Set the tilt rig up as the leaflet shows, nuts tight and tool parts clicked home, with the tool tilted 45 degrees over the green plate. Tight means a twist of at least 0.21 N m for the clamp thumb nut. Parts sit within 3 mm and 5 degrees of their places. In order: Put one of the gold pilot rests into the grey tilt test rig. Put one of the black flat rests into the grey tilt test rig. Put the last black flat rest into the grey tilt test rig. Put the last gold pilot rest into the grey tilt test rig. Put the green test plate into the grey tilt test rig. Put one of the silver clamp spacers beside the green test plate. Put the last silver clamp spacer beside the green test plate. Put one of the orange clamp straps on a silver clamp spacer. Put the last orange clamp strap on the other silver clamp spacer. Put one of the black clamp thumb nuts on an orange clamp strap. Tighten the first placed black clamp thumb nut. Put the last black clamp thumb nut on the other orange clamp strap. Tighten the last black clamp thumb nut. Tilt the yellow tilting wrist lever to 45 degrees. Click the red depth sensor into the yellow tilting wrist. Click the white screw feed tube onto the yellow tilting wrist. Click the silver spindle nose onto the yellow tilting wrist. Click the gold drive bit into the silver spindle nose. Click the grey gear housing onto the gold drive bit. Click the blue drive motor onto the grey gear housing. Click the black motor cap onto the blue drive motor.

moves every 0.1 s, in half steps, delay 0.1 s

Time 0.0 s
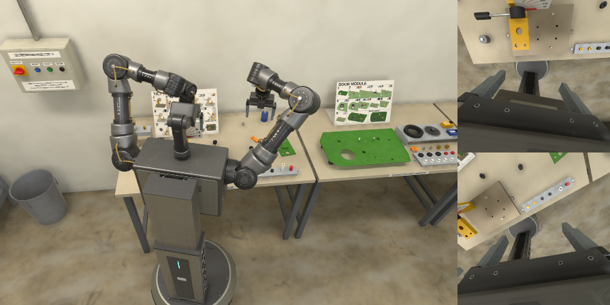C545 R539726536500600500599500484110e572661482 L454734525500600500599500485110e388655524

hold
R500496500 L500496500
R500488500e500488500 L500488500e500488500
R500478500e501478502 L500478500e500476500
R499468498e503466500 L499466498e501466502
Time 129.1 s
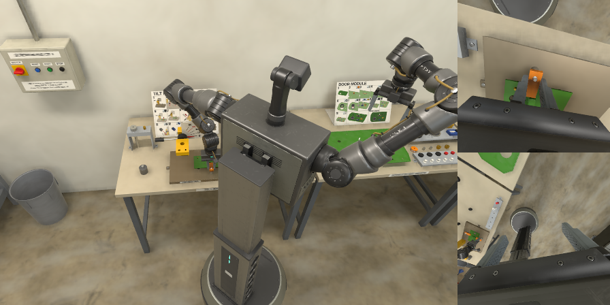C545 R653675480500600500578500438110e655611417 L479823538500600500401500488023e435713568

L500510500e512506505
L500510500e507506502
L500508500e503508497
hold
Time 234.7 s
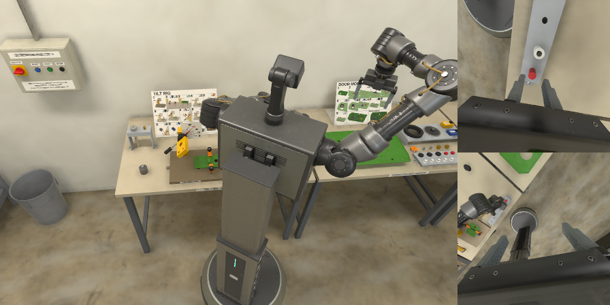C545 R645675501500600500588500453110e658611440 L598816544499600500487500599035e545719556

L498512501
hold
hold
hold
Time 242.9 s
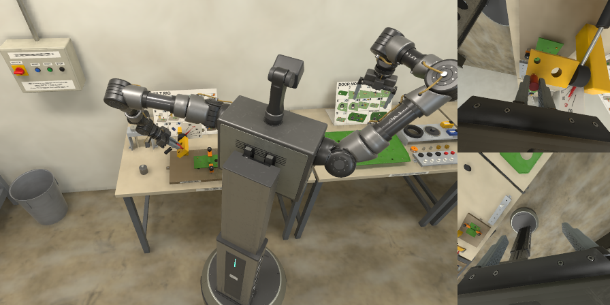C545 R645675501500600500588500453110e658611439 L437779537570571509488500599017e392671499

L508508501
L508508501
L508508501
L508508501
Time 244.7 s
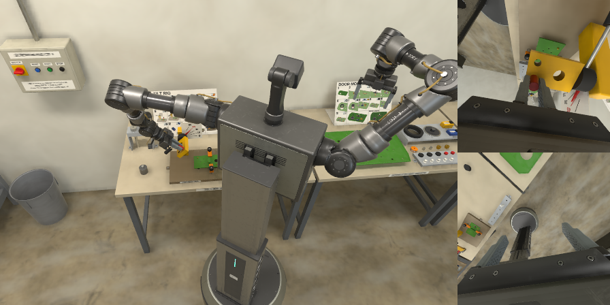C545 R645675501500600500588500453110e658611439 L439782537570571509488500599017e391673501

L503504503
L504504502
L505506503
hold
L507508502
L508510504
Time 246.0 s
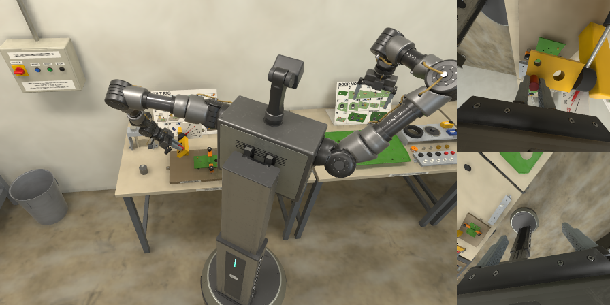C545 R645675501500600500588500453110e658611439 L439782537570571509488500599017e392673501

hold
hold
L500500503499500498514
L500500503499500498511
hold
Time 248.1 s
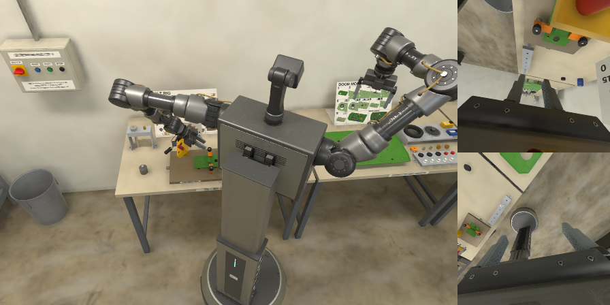C545 R645675501500600500588500453110e658611440 L477777538571570509488500599035e393679513

L612522504501500507500e538556629
L612524504500500513500
L611526502498500517500
L608526505497500521500
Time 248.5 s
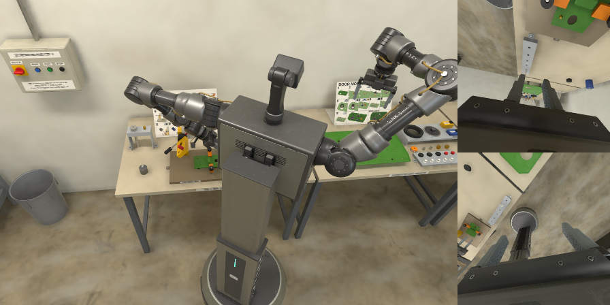C545 R645675501500600500588500453110e658611439 L500782539565576508488500599035e404692539

L606528503496500524500
L605528505497500525500
L605528505497500525500
L605530505497500528500e726524630
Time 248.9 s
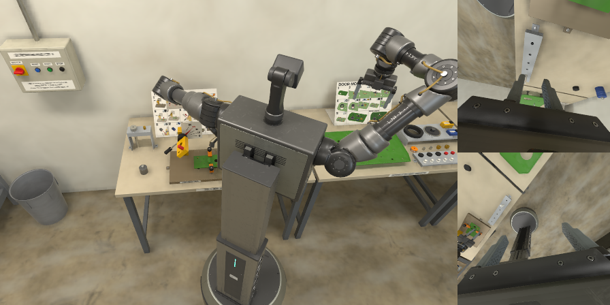C545 R645675501500600500588500453110e658611440 L522788539551586505488501599035e434705568

L606530506497500531500e751508604
L606530506497500531500
L605530505498498530500
L601532503498498530500
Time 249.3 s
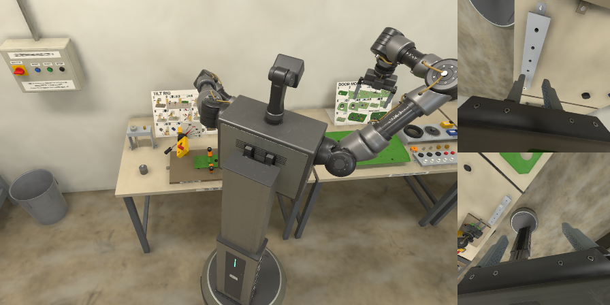C545 R645675502500600500588500453110e658610440 L545795541533594504488500599035e484705584

L599530501497500531500
L601532503497500528500
L602532504497500525500
L599534504496500524500
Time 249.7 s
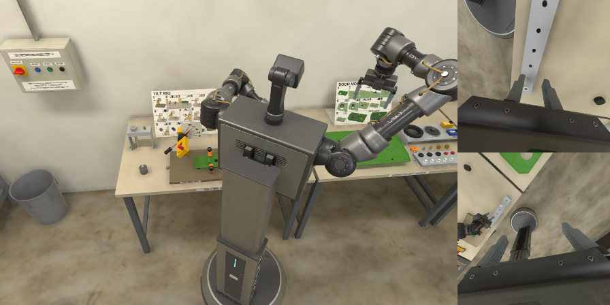C545 R645675501500600500588500453110e658611440 L566802542513599502488500599035e518703578

L595532502498500520500
L579534502499500514500
L558534501499500508500
L533532502499500506500
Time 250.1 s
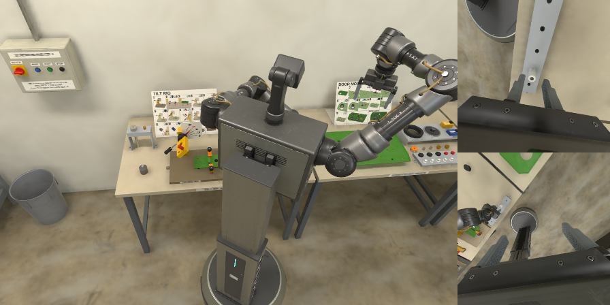C545 R646675501500600500588500453110e658611440 L583809542501600500488500599035e536707567

L513524503
L501516502
L498510501
hold
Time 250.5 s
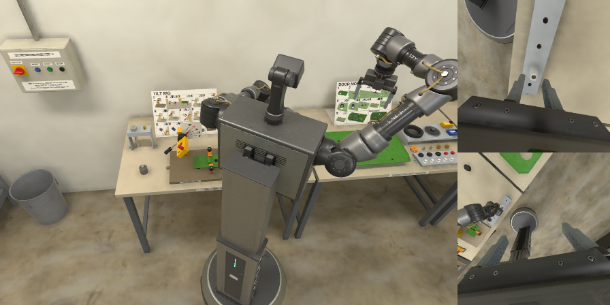C545 R645675501500600500588500453110e658611440 L584813542500600500488500599035e538710565

hold
hold
hold
hold
L500506500
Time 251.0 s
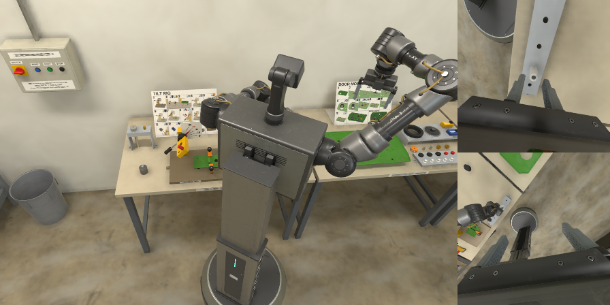C545 R645675501500600500588500453110e658611440 L584813542500600500488500599035e538710565

L500516500
L502530499
L502538499
L499532498
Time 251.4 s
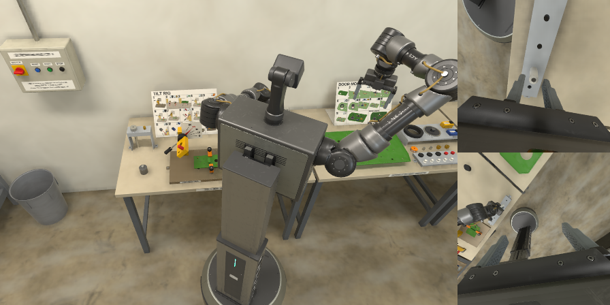C545 R645675501500600500588500453110e658611440 L585818542500600500488500599035e539714563

L500522500
L500512500
hold
hold
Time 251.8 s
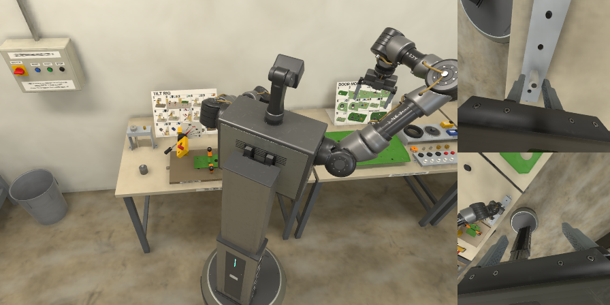C545 R645675501500600500588500453110e658611440 L585821542500600500488500599035e539716562

L500500500500500500474
hold
hold
hold
hold
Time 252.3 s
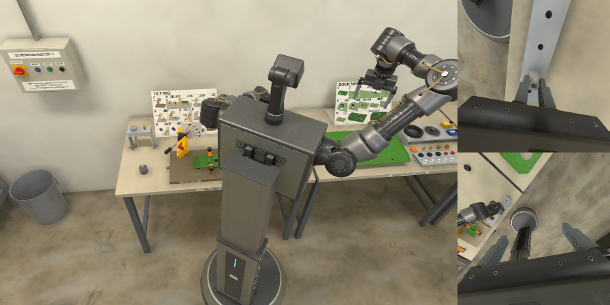C545 R645675501500600500588500453110e658611440 L585822542500600500488500599018e539716562

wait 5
L499484498
L497466503e502470512
L489452512502500499500
L474444522502498496500
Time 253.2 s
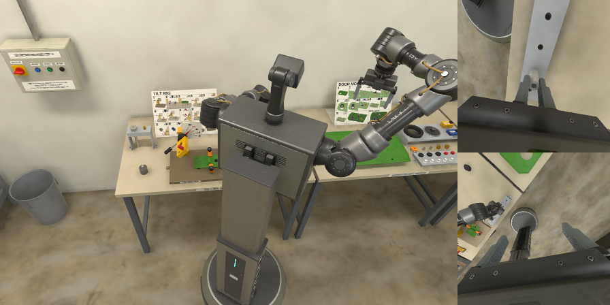C545 R645675501500600500588500453110e658611440 L584817543501600500488500599018e538711565

L448444527500496490500
L423448529500496487500
L405456523500494484500
L400458517500494482500
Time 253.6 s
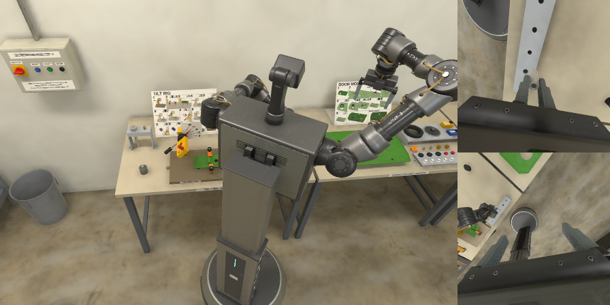C545 R646675501500600500588500453110e658611440 L575807547507600501486500599018e526705574

L402460510501494479500
L403462507501494479500
L403462505501492479500
L401464506501492479500e338492504
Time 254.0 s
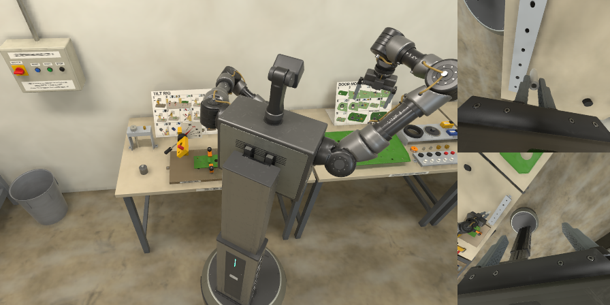C545 R645675501500600500588500453110e658611440 L552797550523597503481502598018e489700584

L400464504499492477500e318496486
L399466503499494477500e302498466
L398466501498494476500e292498435
L398468498498492476500
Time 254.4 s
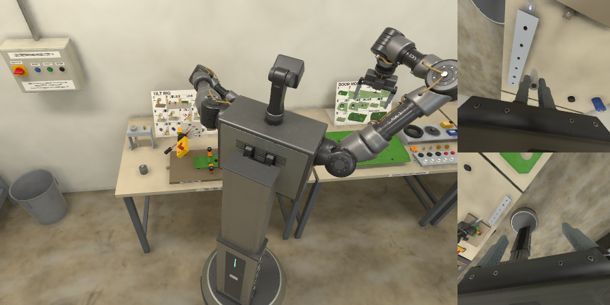C545 R645675502500600500588500453110e658611440 L534791551536593505477504597018e461700581

L398466498500492474500
L401466499501494476500
L399466500499494477500
L398468498499494477500
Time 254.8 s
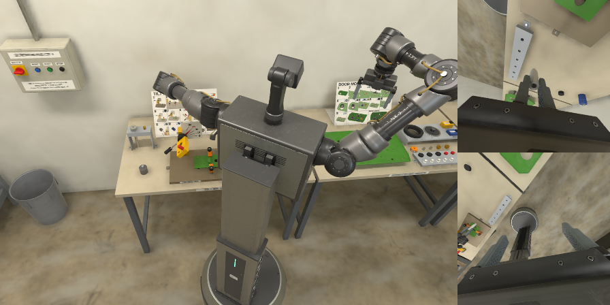C545 R645675501500600500588500453110e658611440 L510783551553585507473510596018e413695552

L398470496498494478500
L397470494499496480500
L395470495498496481500e438454365
L395472495497496484500
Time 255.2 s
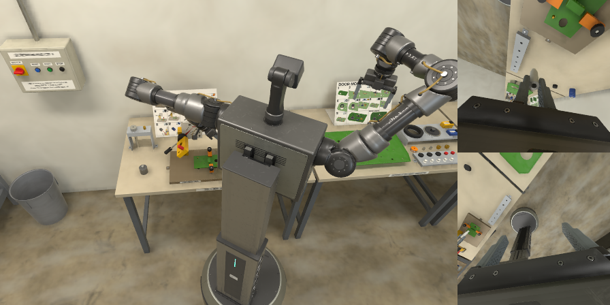C545 R645675501500600500588500453110e658611440 L488776550565576508471515595018e395684522

L397476491498498488500
L394476491499498493500
L394478491
L394480491e496464439
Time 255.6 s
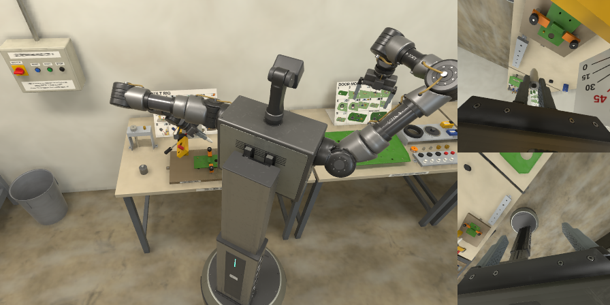C545 R645675501500600500588500453110e658611440 L466771549570571509470518594018e391675502

L395482488e501470450
L393484487e501472458
L393488487
L394492484
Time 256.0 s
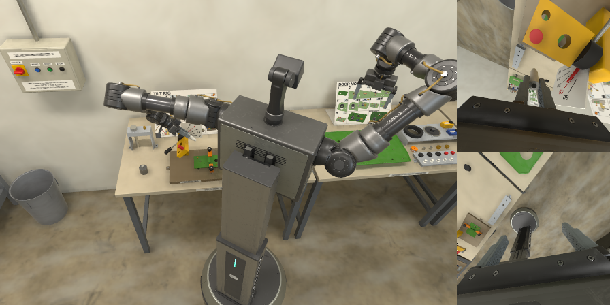C545 R645675501500600500588500453110e658611440 L443767546570571509470518594018e391669493

L394498478
L400508473
L430532465
L467552463
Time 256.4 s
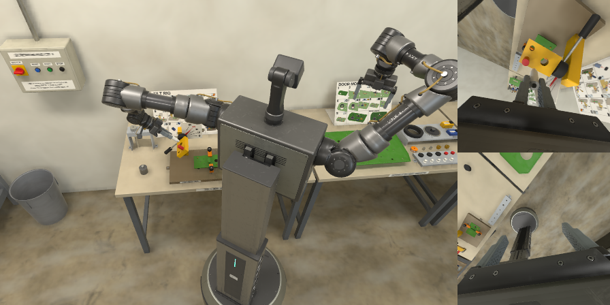C545 R645675501500600500588500453110e658611440 L424767542570571509470518594018e392666493

L503554469500500500500
L525544480e495530494
L528528493
L519516498
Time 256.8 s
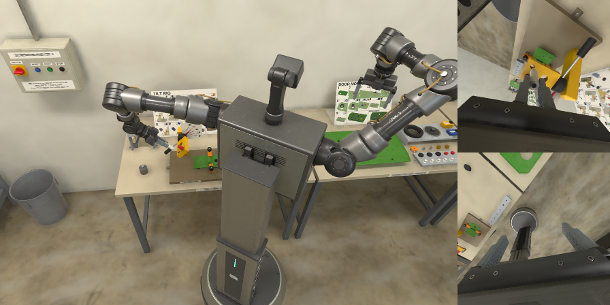C545 R645675501500600500588500453110e658611440 L423778536571570509470518594018e391673493

L510508500
hold
L501502502
hold
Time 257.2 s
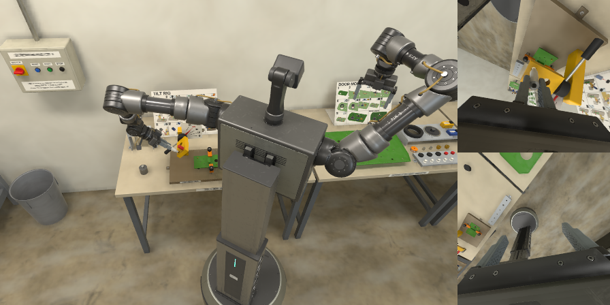C545 R645675501500600500588500453110e658611440 L425779536570570509470518594018e391674493

hold
hold
L502500499
L506502501
L508504501
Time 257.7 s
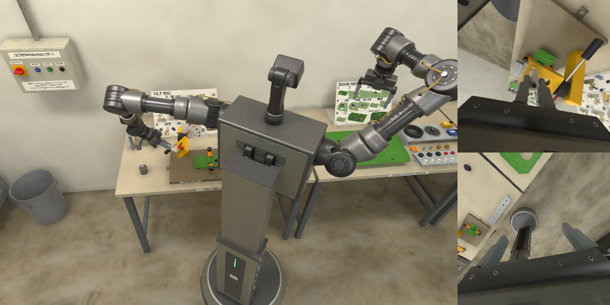C545 R645675501500600500588500453110e658611440 L425780536570570509470518594018e391674493

L508508501
L508508501
L508508501
L508508501
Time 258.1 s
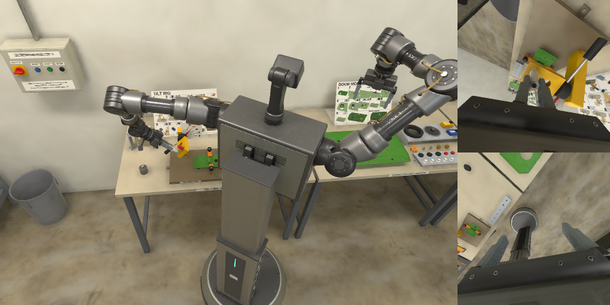C545 R645675501500600500588500453110e658611440 L427781536570570509470518594018e391675494

L508508501
L508508501
L508508501
L507506499
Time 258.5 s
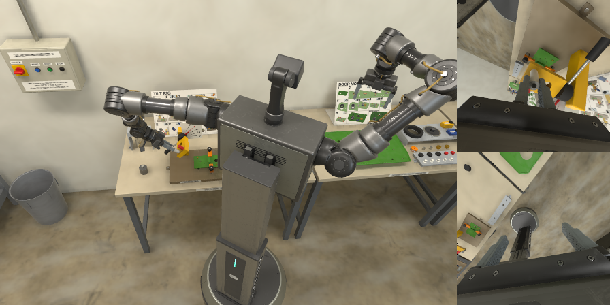C545 R645675501500600500588500453110e658611440 L429783536570570509470518594018e391677495

L506506501
L506506501
L506506501
L506508501
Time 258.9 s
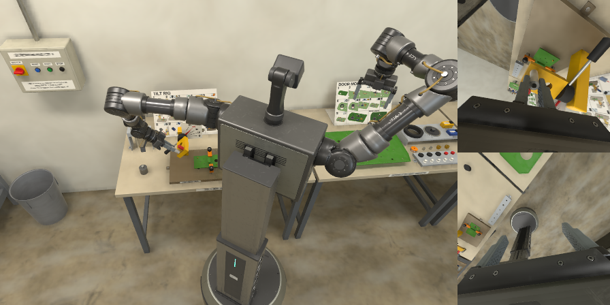C545 R645675501500600500588500453110e658611440 L429783536570570509470518594018e391677495

L508510501
hold
L500500500
hold
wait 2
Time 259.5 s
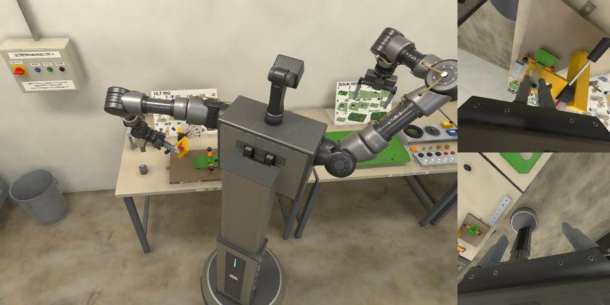C545 R645675501500600500588500453110e658611440 L429783536571570509470518594018e391677495

hold
hold
L501502502
L501504502
L503506500
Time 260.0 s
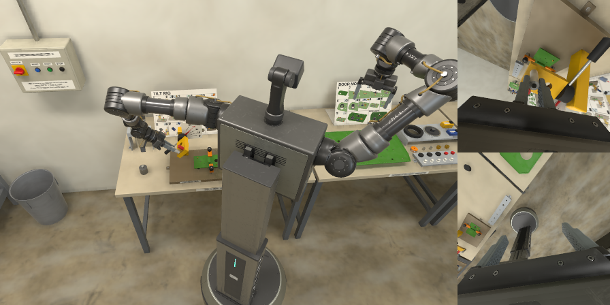C545 R645675501500600500588500453110e658611440 L429783536571570509470518594018e391677495

L504508502
hold
L507510502
L508512501
hold
L510514502
hold
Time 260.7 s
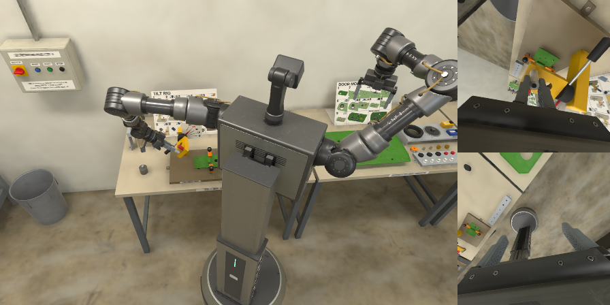C545 R645675501500600500588500453110e658611440 L429783536571570509470518594018e391677495

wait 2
L506508501
L501504502
L500502500
L498500501
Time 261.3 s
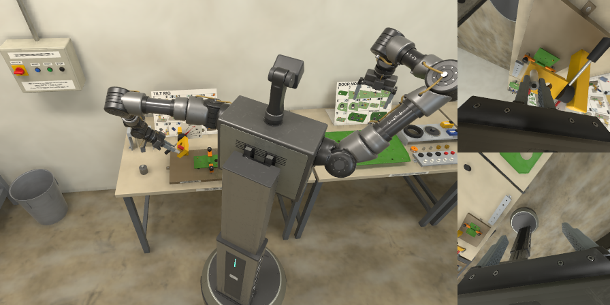C545 R645675501500600500588500453110e658611439 L429783536571570509470518594018e391677495

hold
L498500501
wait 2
L498500501500500500515
L498500501500500500510
hold
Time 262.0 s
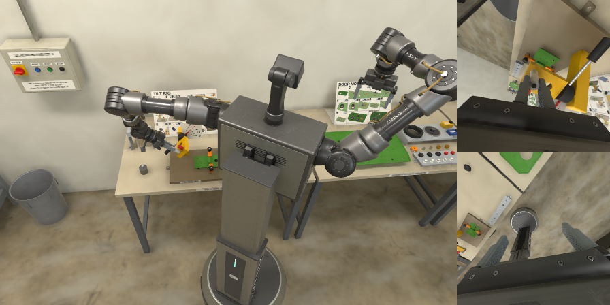C545 R645675501500600500588500453110e658611439 L429783536571570509470518594028e391677495

hold
L493494498
L482482497
L467472498496494501500
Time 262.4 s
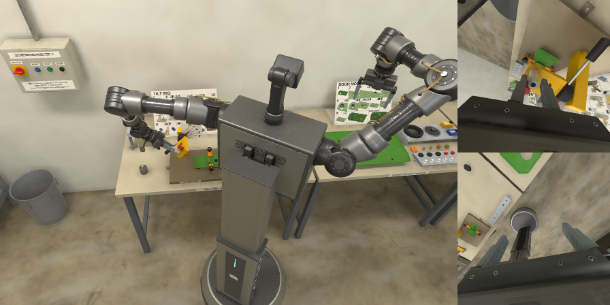C545 R645675501500600500588500453110e658611440 L427782536571570509470518594028e391675495

L458470503487486503500
L452476511475474505500
L451488519465462508500
L451496525459452510528
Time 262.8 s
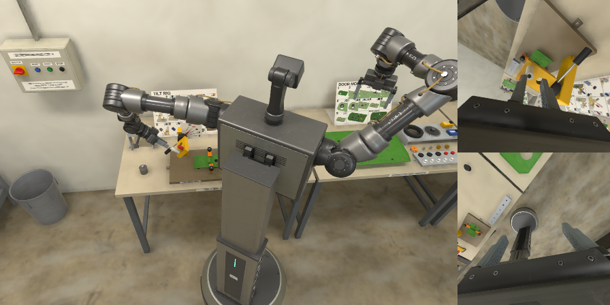C545 R645675501500600500588500453110e658611440 L417777538566574509453531583028e391671494

L455498527459450510500
L456496528461448509500e500510503
L458496527462446508500
L460498527464444506500
